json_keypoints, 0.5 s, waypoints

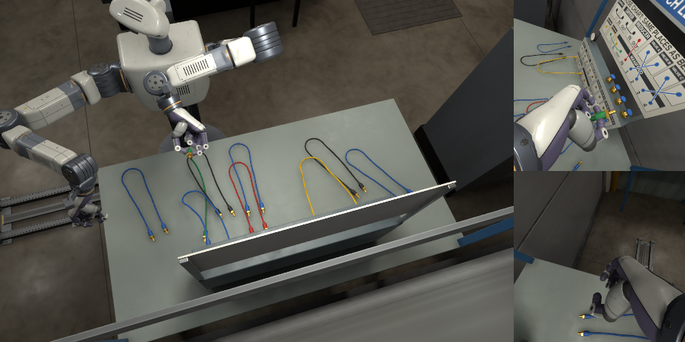R 571 -319 216, 47 34 -81, -5 -91 -41, 14, tips 17 26 106, 17 68 108, 6 44 74, -10 40 66, -21 39 59. L 507 14 405, 86 -33 -39, -22 -93 30, 3, tips 18 -33 107, 18 -57 109, 6 -46 62, -10 -43 55, -22 -42 50. Base. Camera 981 57 1350, -37 13 -92, 27 96 2
{"right": {"points": [513.8, -359.7, 313.3, 571.6, -303.6, 222.8, 569.8, -335.0, 208.7], "thumb": [17.3, 26.3, 106.3], "index": [17.1, 68.1, 107.5], "middle": [6.1, 43.5, 73.9], "ring": [-9.9, 40.3, 66.3], "little": [-21.0, 39.5, 59.5]}, "left": {"points": [403.7, 52.8, 451.5, 504.5, 2.6, 408.4, 509.6, 24.4, 401.4], "thumb": [17.6, -32.8, 106.7], "index": [18.5, -57.0, 109.3], "middle": [6.4, -45.6, 61.9], "ring": [-10.3, -43.0, 55.4], "little": [-21.8, -41.7, 50.2]}, "base": [0.0, 0.0, 0.000]}

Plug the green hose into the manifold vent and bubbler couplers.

{"right": {"points": [514.2, -359.4, 313.2, 572.0, -303.1, 222.7, 570.1, -335.0, 208.5], "thumb": [17.2, 25.7, 106.5], "index": [17.0, 67.8, 107.4], "middle": [6.0, 43.5, 74.0], "ring": [-9.9, 40.4, 66.6], "little": [-21.1, 39.5, 59.3]}, "left": {"points": [379.0, 52.5, 551.7, 487.0, 3.9, 530.0, 492.5, 22.5, 525.2], "thumb": [19.6, -49.9, 96.0], "index": [23.4, -34.9, 92.2], "middle": [6.4, -45.6, 62.9], "ring": [-10.6, -42.9, 55.8], "little": [-21.3, -41.6, 50.9]}, "base": [0.0, 0.1, 0.000]}
